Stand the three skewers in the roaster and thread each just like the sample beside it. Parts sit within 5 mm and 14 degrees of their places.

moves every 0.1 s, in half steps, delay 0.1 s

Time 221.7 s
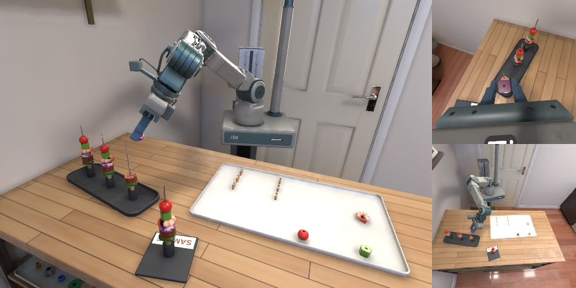C525 R448566396443582497494500600032e484517486

hold
R488500499
R474502499
R462502499
R462504499
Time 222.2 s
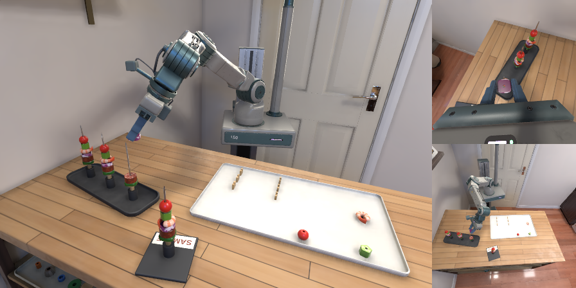C525 R445566396443582497494500600032e484518486

R472504499
R486508500
R496510500
R500516500
R500526500
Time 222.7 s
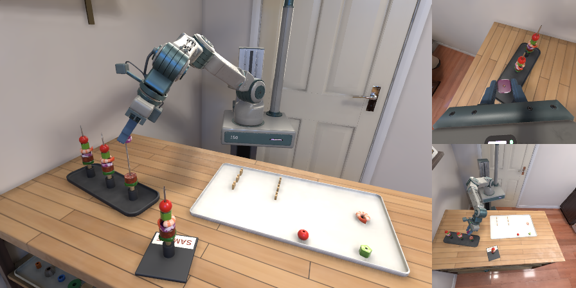C525 R440568395443582497494500600032e483520485

R500538500e488516499
R500550500e486520500
R500558500e486522498
R500564500e486522498
R500566500e487522496
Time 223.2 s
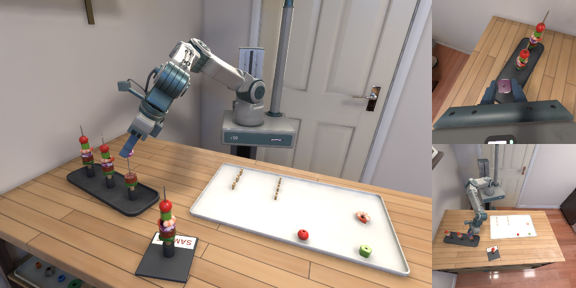C525 R440579395443582497494500600032e480524485

R500562500e489522495
R500554500e491522495
R500540500e492518497
R500528502
hold
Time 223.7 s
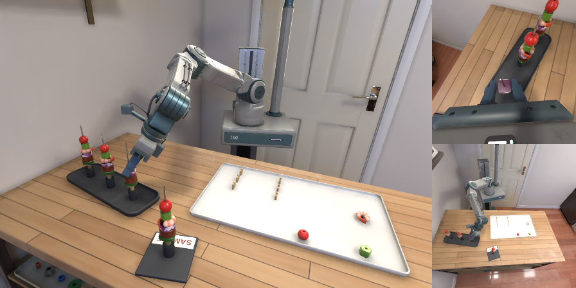C525 R440594396443582497494500600032e477530484

R500504500
hold
hold
R500500500500500500513
hold
hold
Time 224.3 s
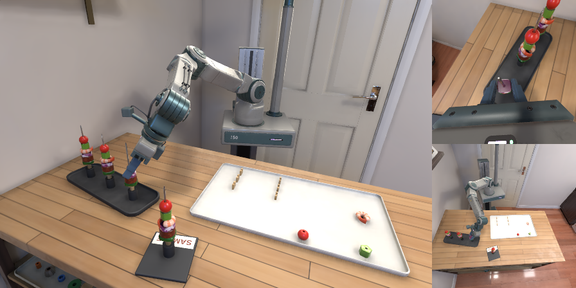C525 R440594396443582497494500600032e477530484

hold
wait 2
R514496500
R530494500
R560494499
R584496498e519480494
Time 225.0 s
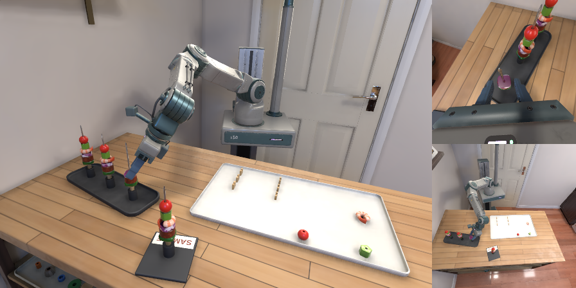C525 R445593396443582496494500600045e479528484

R606496495500498500500e525478489
R616500494500494500500e527480487
R620504489500482500500e525480489
R621506485500470500500e523480493
R621506483500462500500e521480493
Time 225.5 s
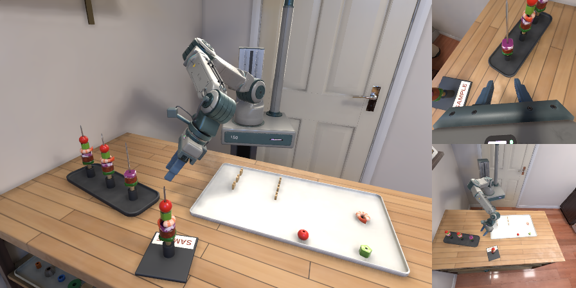C525 R471593394443582491486500599045e484523482

R621508483502460500500e523484491
R619510483502458500500e521488489
R619512483500458498500e523494487
R621510483500458498500e524496485
R621510483500458500500e528498480
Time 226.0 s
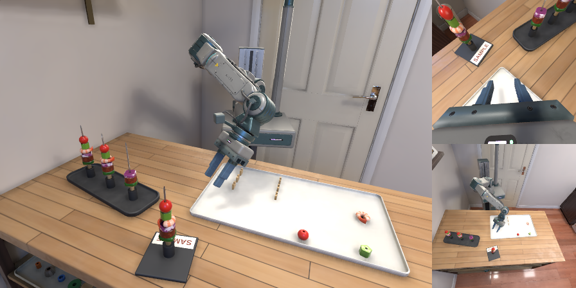C525 R502596390450582472452500588045e489519479

R623508483500458500500e529502476
R621510485500460500500e529506474
R621510485500460498500e531510472
R623510483500458498500e535510472
R623510485500458500500e537512471
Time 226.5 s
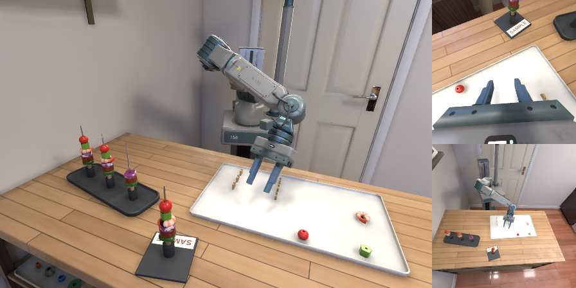C525 R533598387463582456424500565045e497520474

R623510485500458500500e541514469
R623510485500460500500e541516469
R623510485500460500500e542520469
R623510487500458500500e545522470
R623510487500458498500e543522473
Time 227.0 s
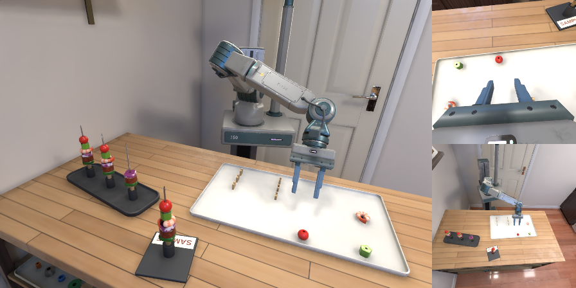C525 R564601383480582446406499533045e508524466

R623510487500458498500e545524472
R621508487500460500500e551526472
R614510490500468500500e557526473
R602508492500476500500e556524477
R574506495500486500500e546520482
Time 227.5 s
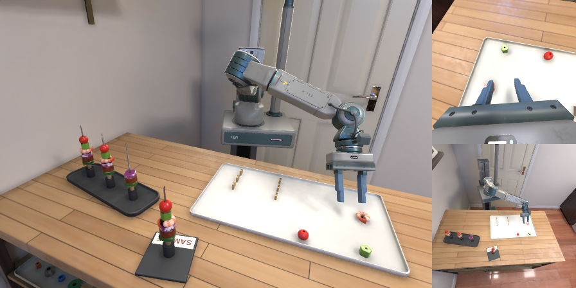C525 R594603380499582443400500501045e521530458

R546502496
R520500498
hold
hold
hold
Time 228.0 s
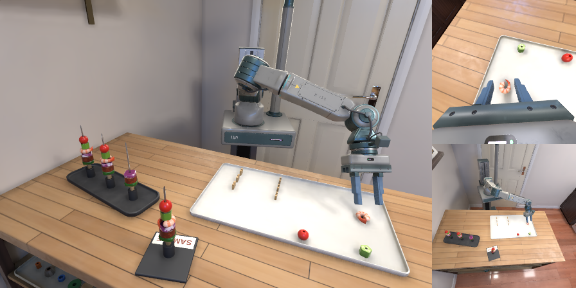C525 R603604380501582443400500497045e529533456

R500500500
hold
R500506500500498500500
R502516502500494500500
R502530502500494500497
R502542500
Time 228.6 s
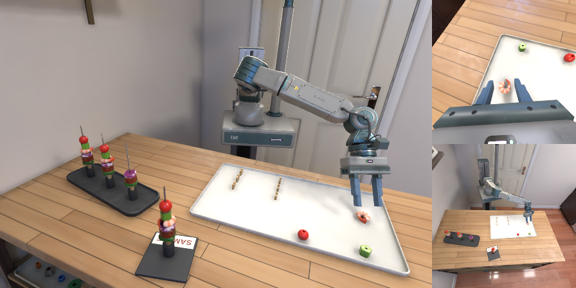C525 R603607380503582443400500494045e528534455

R502544500500498498496
R500538500e497524492
R498524502e497518494
R500510502e500510496
R500502502500500500497
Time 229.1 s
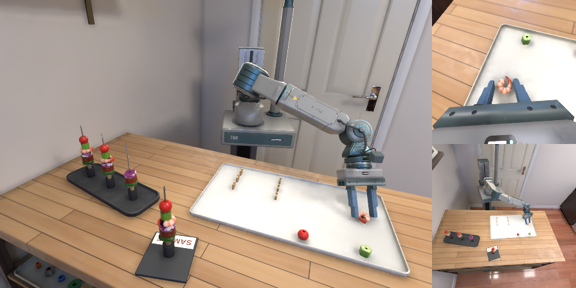C525 R603615380504582443400500493041e528539454

R500500500
R498500500500500500497
R500500500
R500500500500500500497
hold
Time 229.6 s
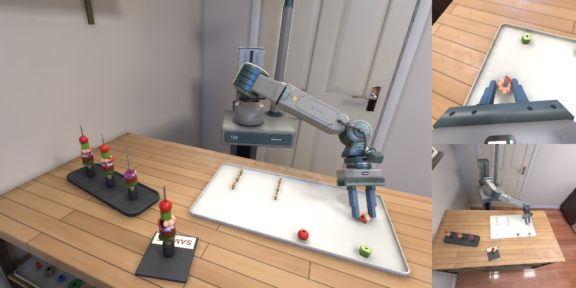C525 R603615380504582443400500493033e528539454

R500500500
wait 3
R498488500
R496472500
R482448502
R466430502e468460520
